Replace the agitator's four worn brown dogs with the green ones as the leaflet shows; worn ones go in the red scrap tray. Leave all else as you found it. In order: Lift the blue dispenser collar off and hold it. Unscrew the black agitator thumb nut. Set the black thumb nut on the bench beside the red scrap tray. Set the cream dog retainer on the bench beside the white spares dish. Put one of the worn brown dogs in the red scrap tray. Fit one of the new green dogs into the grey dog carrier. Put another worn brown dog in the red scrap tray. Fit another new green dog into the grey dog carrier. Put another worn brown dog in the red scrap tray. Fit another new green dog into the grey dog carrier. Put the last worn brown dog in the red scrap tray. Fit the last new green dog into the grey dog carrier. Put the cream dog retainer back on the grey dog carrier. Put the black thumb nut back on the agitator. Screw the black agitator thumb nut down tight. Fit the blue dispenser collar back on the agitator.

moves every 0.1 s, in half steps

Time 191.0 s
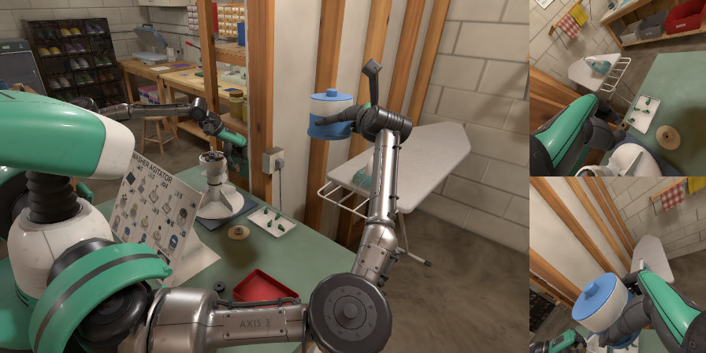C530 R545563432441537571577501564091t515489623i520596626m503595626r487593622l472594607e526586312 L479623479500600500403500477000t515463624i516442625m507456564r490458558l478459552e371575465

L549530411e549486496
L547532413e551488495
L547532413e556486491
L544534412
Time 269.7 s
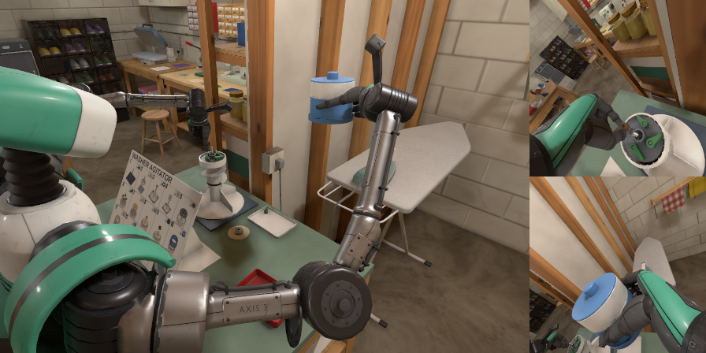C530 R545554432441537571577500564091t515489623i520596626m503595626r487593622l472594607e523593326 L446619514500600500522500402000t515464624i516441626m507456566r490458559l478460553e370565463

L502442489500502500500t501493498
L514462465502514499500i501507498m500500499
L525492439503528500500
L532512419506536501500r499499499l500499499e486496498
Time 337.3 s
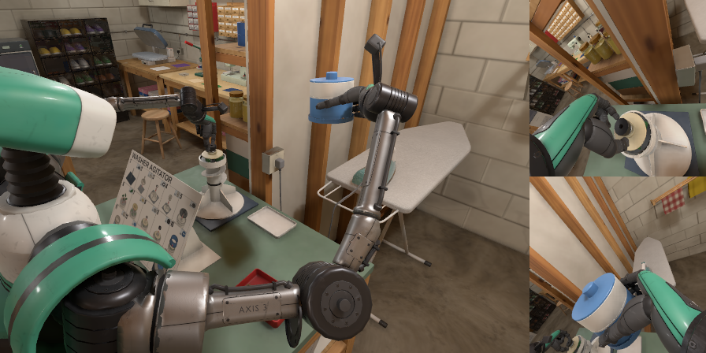C530 R544554432441537571577500564091t515489623i520595626m503595626r487593622l472594607e523593326 L451617511501600499483500402023t514479625i515426625m506457572r490460562l478460556e363571464

L503500498501388502500t501494500i500504501m500500503r500500504l501501503
L503498498501388502500i500504500e611486492
L502500496501410502500i500505500l500501502
L500498497501452502500t500500499i500506500
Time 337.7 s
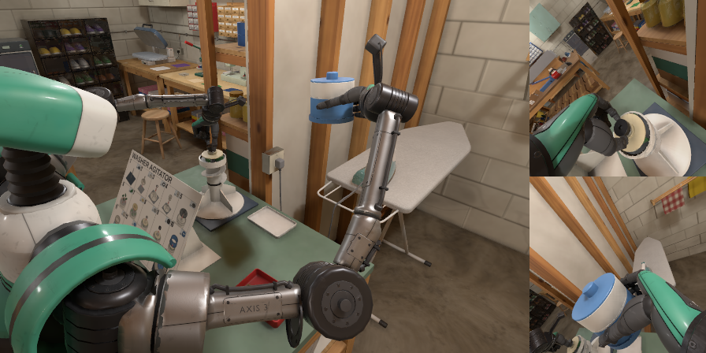C530 R545554432441537571577500564091t515489623i520595626m503595626r487593622l472594607e523593326 L452617510500600500559500420017t514475625i515430625m506457574r490460565l479461560e384568463

Lt501496499i500502500
Lt502490498i501507498m500500498r500500499l500500499
Lt503484496i502512496m500500497r500500497l501500497
L500500500500522500500t503482496i502514496
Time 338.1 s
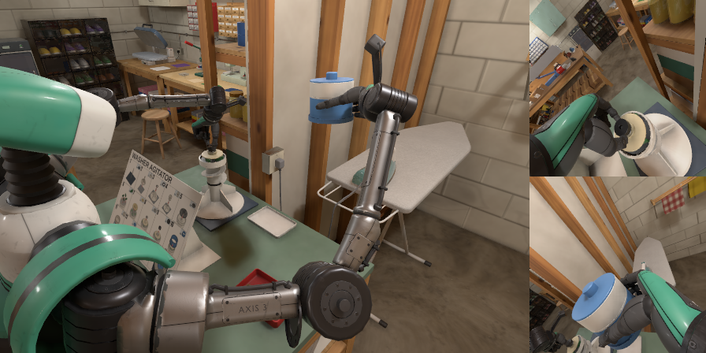C530 R545554432441537571577500564091t515489623i520595626m503595626r487593622l472594607e523593326 L452617510500600500560500420015t514474624i516431625m506457572r491460564l479461558e386568463

L498500501500564500500m500500497r500500497l501499497
L497500502500598500500t502484496m500500497r499500497l501499497e407502509
L497500502500610500500m500500497
L498500501498610501500m500500497r500500497l500500498
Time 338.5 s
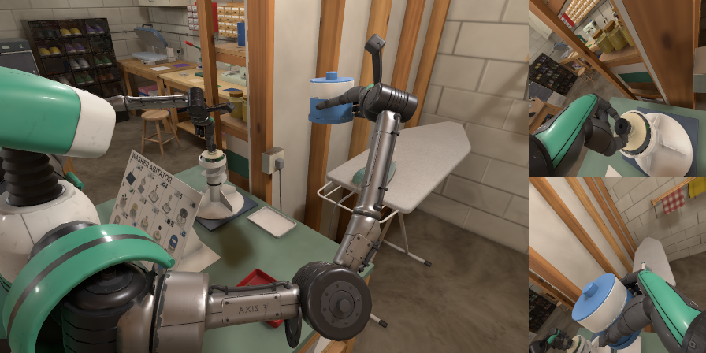C530 R544553432441537571577500564091t515489623i520595626m503595626r487593622l472594607e523593326 L451617510500600500493500400015t515473624i516431625m506457569r490460560l479460555e369569464

L500502500498610501500m500500497r500499497l500500498e415520493
L499502498499610498500
L499500498499604498500i502515496m500500497r500499498l500499498
L499500498499598498500
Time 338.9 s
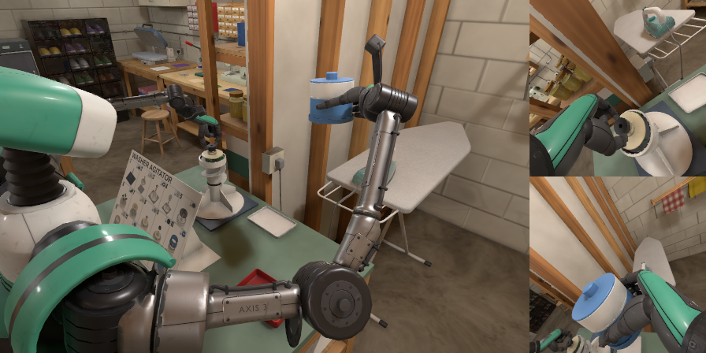C530 R545554432441537571577500564091t515489623i520595626m503595626r487593622l472594607e523593326 L451617511499600500424499435014t515472624i515430625m506457565r490459558l479460553e355574463

L499502498499596498500
L500502497497598500500t500487496m500499498r499499499l500499499
L500500497497602500500
L500500497497604500500e570504510
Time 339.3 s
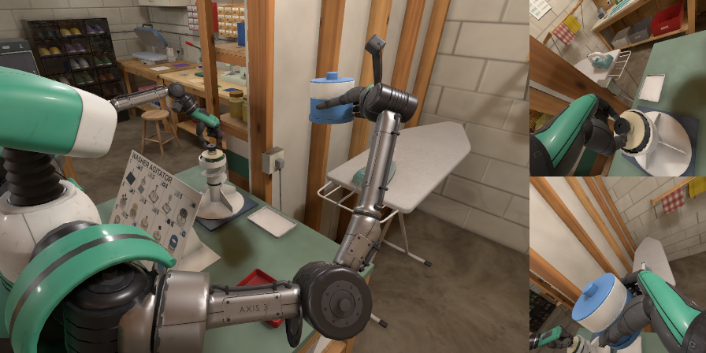C530 R545554432441537571577500564091t515489623i520595626m503595626r487593622l472594607e523593326 L451617512500600501400500503014t514472624i515429625m506456563r490458557l478459552e359578465

L499500496497600500500m500499499r500499499
L498500497498592501500
L498500497498572501500t502491498i502512498
L498500497498508501500t501497500i500503500
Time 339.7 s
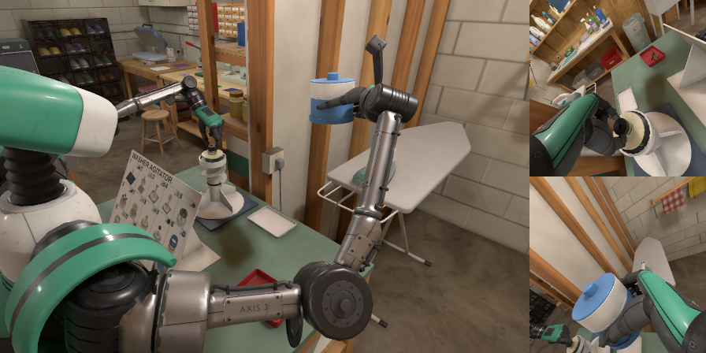C530 R545554432441537571577501564091t515489623i520595626m503595626r487593622l472594607e523593326 L452618511500600500417500556016t513473624i515430625m506455562r490457556l478458551e380578466

L495500496500446500500t501500500i500499500m500501501r500501500
L492500496500414500500t501500500i500497500e389492498
L493500498500400500500t501501500i500498500
L498500497500396500500t501503500i500499500
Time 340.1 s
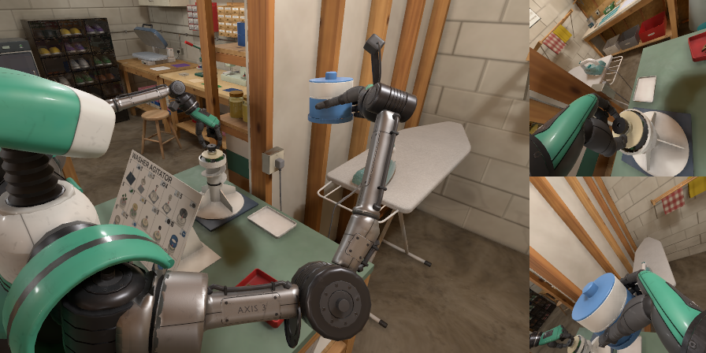C530 R544554432441537571577500564091t515489623i520595626m503595626r487593622l472594607e523593326 L451618511499600500400499505018t514473624i515425625m506456563r490458556l478458551e362577465

L500500497502398499500
L502500499503400498500
L500496497503402498500
L500496497500402497500r500500501l500500501e512478499
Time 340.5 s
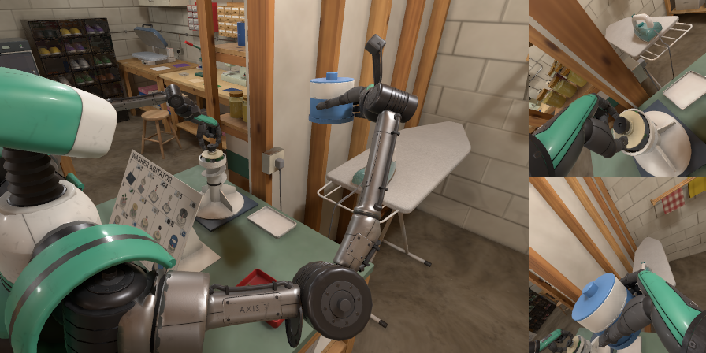C530 R544554432441537571577500564091t515489623i520595626m503595626r487593622l472594607e523593326 L451618511499600499429499429020t514476624i515426625m506456563r490458556l478458551e354575463

L503498498502398499500t500503500i500501500m500501504r500500503
L503498498503392500500
L503496498503390500500t501503500i500501500m500500506r500500504l500501501e581470505
L503498498502388499500t501499500i500502500m500500508r500501508l501502507
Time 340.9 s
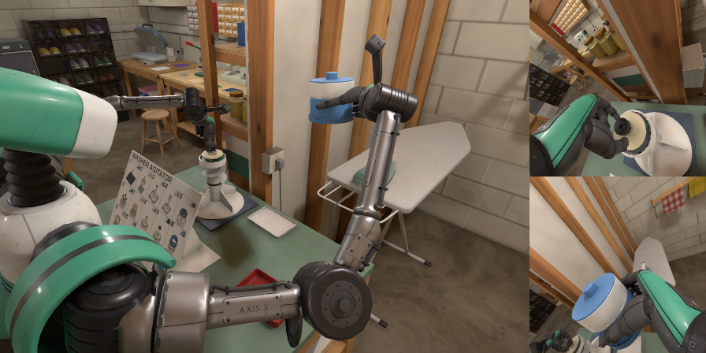C530 R545554432441537571577500564091t515489623i520595626m503595626r487593622l472594607e523593326 L451618510500600499501499400022t514479624i515427625m506457568r490459560l478459553e365569464

L503498498503388500500t501496500i500505500l501502507
L503500498501394502500i500505500e607492490
L502498499501464502500t500496500i500505500
L500500500500552503500t500501500i500506500
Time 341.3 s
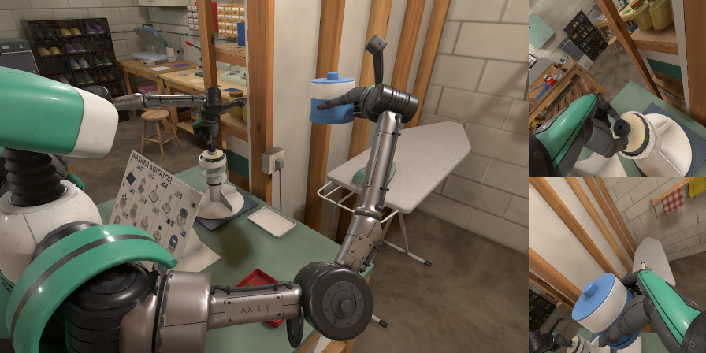C530 R545554432441537571577501564091t515489623i520595626m503595626r487593622l472594607e523593326 L452618510500600500544500410018t515476624i515430626m506457574r490459566l479461559e382567463

L494500499498598501500t501498500i501506499r500500499e408506506
L493498498499610498500t501491498i502511497m500500498r500500497l500500498
L498500497499612498500t501484496i503515495m500500497
L503500498500612500500r500500497l501500497e424524495
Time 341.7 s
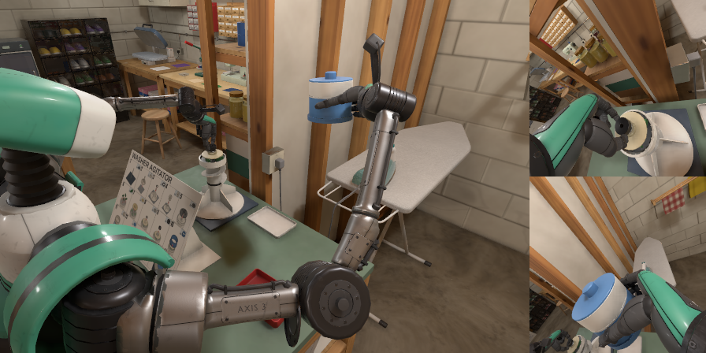C530 R544553432441537571577500564091t515489623i520595626m503595626r487593622l472594607e523593326 L451618511500600500475499403014t516474624i515432625m507457572r490459564l478461558e362571464

L503498498500608500500t500487497i502517496m500500497r500500497
L502498496499602498500m500500497r500500497l501499498
L501498494499598498500m500500497r500500497l501500498
L501498494499596498500m500500497r500500497l500500498
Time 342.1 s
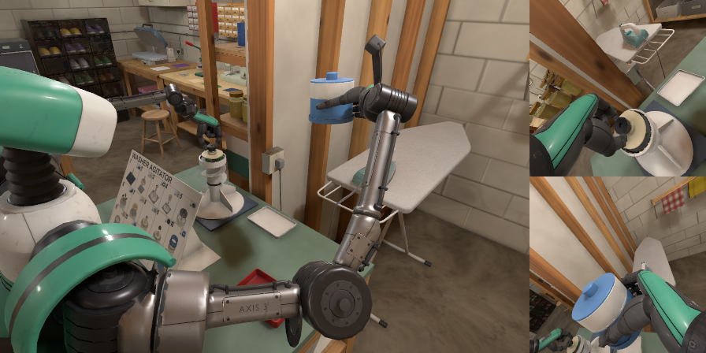C530 R545554432441537571577500564091t515489623i520595626m503595626r487593622l472594607e523593326 L451618512499600501410500455013t514472624i514430626m507457568r490460561l479460555e354575463

L501500494497596500500i503518495m500500497l500500498
L501498494497602500500t501490497m500500497r500499497l500500498
L500498493497606500500
L500500493497600500500m500499497r500499498l500499498
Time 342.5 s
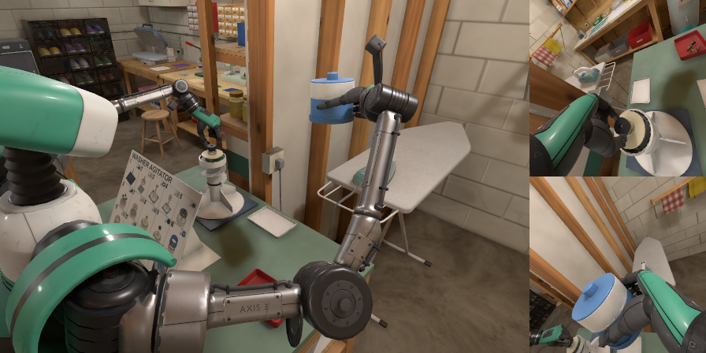C530 R545554432441537571577500564091t515489623i520595626m503595626r487593622l472594607e523593326 L452618512500600501404500528013t513472623i514431626m507457565r490459558l479460553e365578466

L498498494496592501500
L495498494t501494499i501509498m500500499l500499500
L492498493498480501500t501500500i500499500m500501502r500500501l500501501
L491498494500430500500t501500500i500498500l500501501
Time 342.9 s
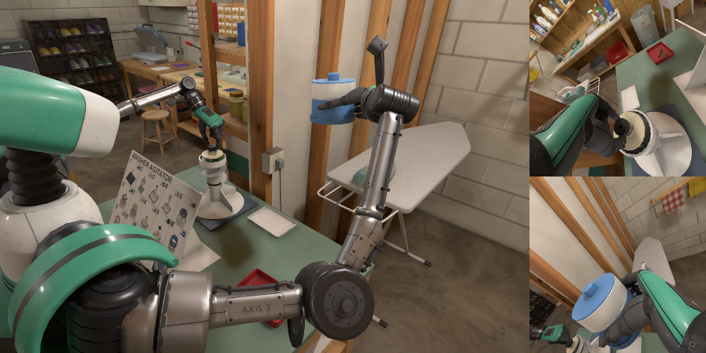C530 R545554432441537571577501564091t515489623i520595626m503595626r487593622l472594607e523593326 L452618512500600500409499541015t512473624i514429626m507457564r490459558l478460552e376579466

L491498494500408500500t502501500i500497500e392494496
L495498496500398500500t501502500i500499500e407486489
L499500498499396498500t500503500i500499500
L502500499500400497500t500503500i500499500
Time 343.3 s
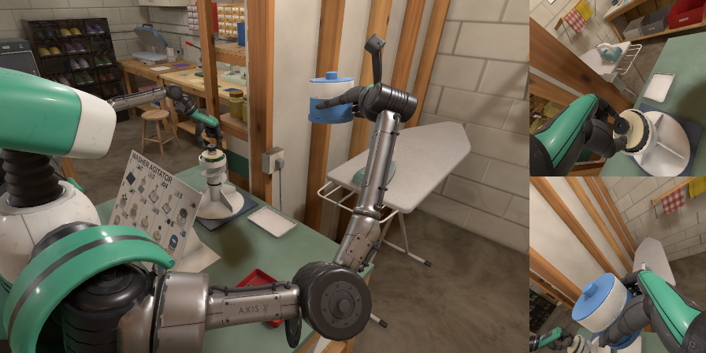C530 R545554432441537571577500564091t515489623i520595626m503595626r487593622l472594607e523593326 L451618511499600500405499469019t513475624i514425626m507457565r490459558l478460553e357578464

L500502497502402499500
L500498497502402499500t500502500m500500501r500501501l501500501e500482497
L500498497502402499500t501502501i500501500m500500505r500500502l501501502
L502498496502396499500t501502501i500502500m500500506r500500502l501501505e544474505
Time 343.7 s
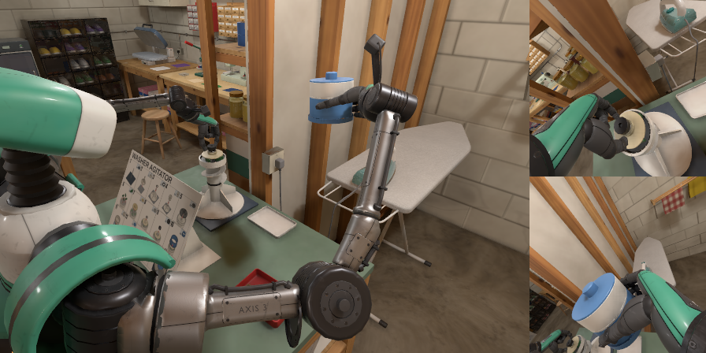C530 R544554432441537571577500564091t515489623i520595626m503595626r487593622l472594607e523593326 L451618510500600500450500414022t513478624i514425626m507457568r491459559l479461554e356574463

L503498498500390500500t502502501m500500506r499499504
L504496499500388500500m499499504r499500504
L503500500501388502500t501496500i501506500m499499503r500501505l500500503e602476499
L502500499501388502500t500494500i500508500
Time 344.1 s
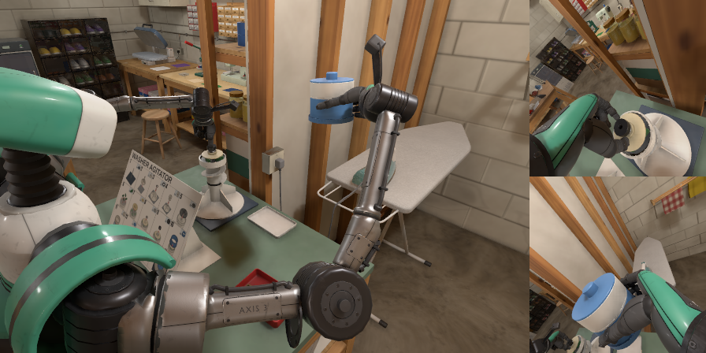C530 R545554432441537571577500564091t515489623i520595626m503595626r487593622l472594607e523593326 L451618511501600500530500405020t515478625i515428626m506456573r490460564l479461559e373569465

L503498498501402502500m500500501
L502498496500444503500t501500500i500508500
L499500498500480503500t502496499i501507498
L498498497t502490497i502513496m500500498r500500498l500499498
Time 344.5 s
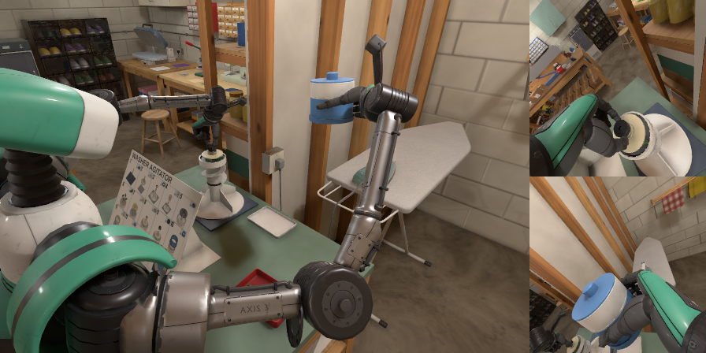C530 R545554432441537571577500564091t515489623i520595626m503595626r487593622l472594607e523594326 L452618511500600500562500421017t514477625i515433626m506457574r490460566l479461560e386569463

Lt502483496i503517495m500500497r500500497l501500497
L500498497500514500500t501482496i502517495
L499498498500556500500m500500497r500500497l501499497
L497498500500594500500t501484496i502518495m500500497r500500497l501500497e407500509
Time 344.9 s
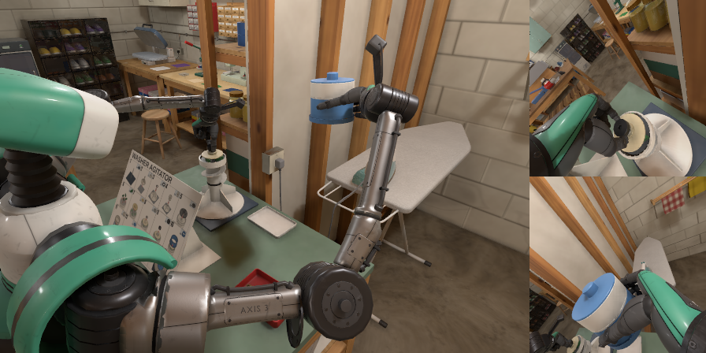C530 R545554432441537571577500564091t515489623i520595626m503595626r487593622l472594607e523594326 L452618510500600500537500407015t515475624i515432626m506456570r490460562l479461556e381569464

L497498500500608500500m500500497
L496500498498610501500m500500497r500500497l500500498
L496500498497612500500e411520494
L499500498499610498500t498485496m500500497r499499497l500499498
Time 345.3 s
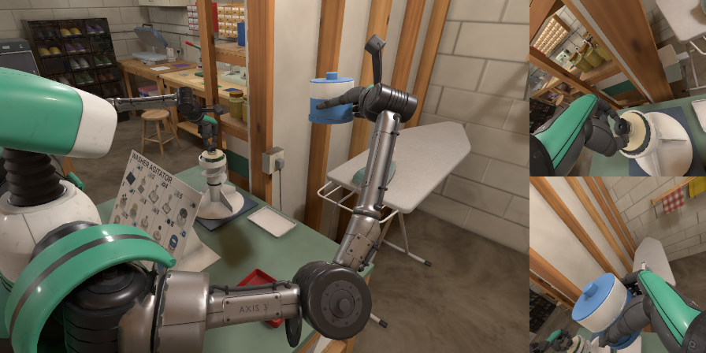C530 R545554432441537571577500564091t515489623i520595626m503595626r487593622l472594607e523593326 L451618511499600500457499410015t517474624i514432626m506456567r491460559l479460553e361572464

L498500497499604498500
L496500498499600498500m500500497
L496500498499598498500t498487496m500499498r500499499l500499499
L496500498497596500500
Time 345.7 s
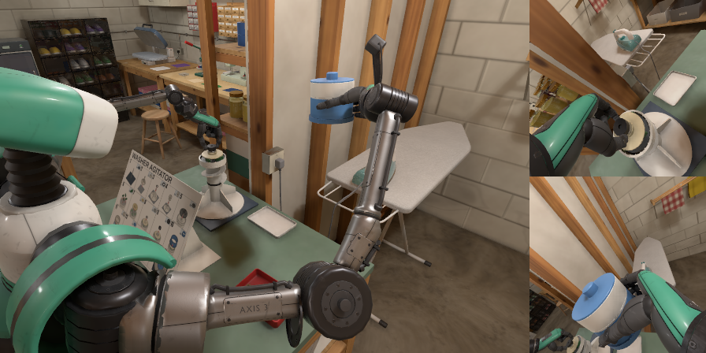C530 R545554432441537571577500564091t515489623i520595626m503595626r487593622l472594607e523594326 L452618511500600500407500463015t515473624i514431626m506456564r490459557l479459552e355577463

L497500500497598500500e539508508
L496500501497604500500m500499499r500499499l500499499
L496500501497602500500
L496500501498594501500
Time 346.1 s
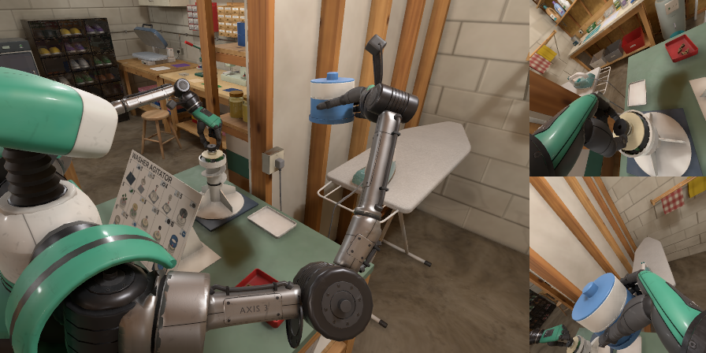C530 R545554432441537571577500564091t515489623i520595626m503595626r487593622l472594607e523593326 L452618511500600500406500535016t514473624i514431626m506455563r490458556l478458551e368579466

L496500501498580501500t500490498i503516496r500499500
L496500501498522501500t500496499i501506499
L494500499500456500500t500501500i500499500r500501500e434494502
L492498499500418500500r500501500
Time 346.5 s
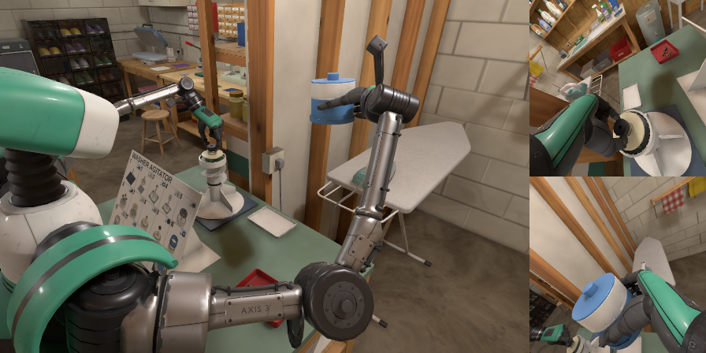C530 R545554432441537571577501564091t515489623i520595626m503595626r487593622l472594607e523593326 L452618511500600501410500543017t514474624i515430626m506455563r490458556l478458551e374579466

L492500499500402500500t500501500i499498500
L496502498500396500500t500503500i500499500
L499500498499398498500t500505500i500497499m500501501r500500501l500501501
L500500500500400497500i501499499m500501505r500501502e463482487
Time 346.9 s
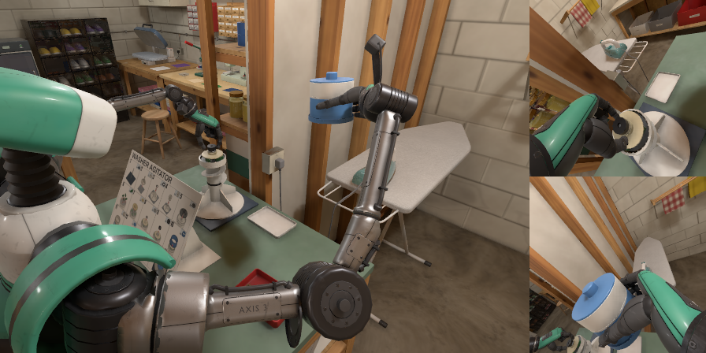C530 R544554432441537571577500564091t515489623i520595626m503595626r487593622l472594607e523593326 L451618511499600500404499471022t514477624i514425626m506455563r490458556l478458551e356577464

L499498498502402499500i501500499m500501506r500501506l500502505
L500498497502404499500t501501501i501502500m500500506r500501505l500501504
L502498499500400500500m500500506l500500505
L502498499501392502500m500500505r500500502l501501504e556470505
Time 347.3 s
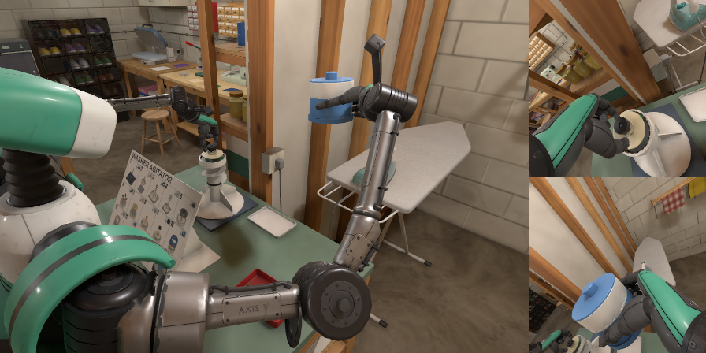C530 R544554432441537571577500564091t515489623i520595626m503595626r487593622l472594607e523593326 L451618510501600499457499410023t515479625i515426626m506456571r490460562l478460556e357573463

L504498499501388502500m500501504r500500502
L503498500501388502500t500498500i499501500r500500504l501501503
L502500499501388502500t500494500i499506500e606484498
L502498499501390502500i500506500l500500501
